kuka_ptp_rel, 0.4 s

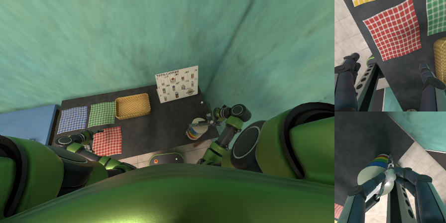R joints 41 -14 128 42 -108 106, 335 -347 292, 0 0 -100, -65 -76 0, 18, tips 0 -19 146, 12 17 147, -12 17 147. L joints 61 -10 114 40 -95 105, 298 471 229, 0 0 -100, 94 -35 0, 126, tips 0 75 145, 12 -74 147, -12 -74 147. Torso joints 843. Base. Camera 93 -6 1027, 43 -5 -90, -11 -99 0

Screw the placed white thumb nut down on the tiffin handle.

R: GRIP(9.5)
R: SET_thumb({thumb_x 0.0, thumb_y 5.1, thumb_z 0.0})
R: SET_index({index_x 0.0, index_y -3.0, index_z -0.4})
R: SET_middle({middle_x 0.0, middle_y -6.3, middle_z 0.1})
